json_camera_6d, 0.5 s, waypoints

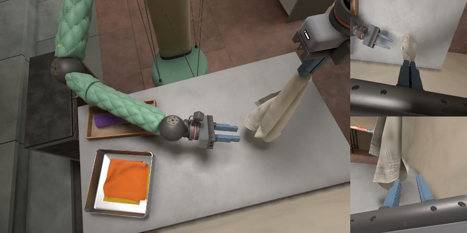R 198 57 635, 100 8 -1, -7 68 -73, 34. L 264 -94 382, 11 34 93, 98 -17 -5, 2. Base. Camera 830, -10 -35 -93
{"right": {"position": [0.198, 0.057, 0.635], "rotation": [0.053, -0.730, -0.681, -0.067, 0.678, -0.732], "gripper": 0.034}, "left": {"position": [0.264, -0.094, 0.382], "rotation": [-0.137, -0.924, 0.357, 0.985, -0.166, -0.051], "gripper": 0.002}, "base": [0.000, 0.000, 0.000]}

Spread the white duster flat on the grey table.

{"right": {"position": [0.257, 0.060, 0.633], "rotation": [0.042, -0.787, -0.615, -0.069, 0.612, -0.788], "gripper": 0.028}, "left": {"position": [0.264, -0.095, 0.382], "rotation": [-0.138, -0.924, 0.357, 0.985, -0.167, -0.051], "gripper": 0.000}, "base": [0.000, 0.000, 0.000]}
